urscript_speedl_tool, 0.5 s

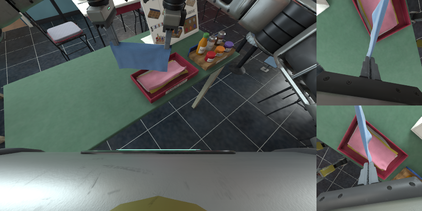R 35 262 416, -7 100 0, 8 1 100, 2. L -177 261 440, 7 100 -1, -8 -1 -100, 2. Base. Head 0 62. Camera 461, 0 88 47, 100 0 0

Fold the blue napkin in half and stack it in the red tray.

speedl(in_tool([0.000, 0.000, 0.000, 0.00, 0.00, 0.00]), a=5) # right
rq_move(247) # right
speedl(in_tool([0.000, 0.000, 0.000, 0.00, 0.00, 0.00]), a=5) # left
rq_move(247) # left
set_base([0.175, 0.015, 0.311])
set_head([0.00, 0.00])
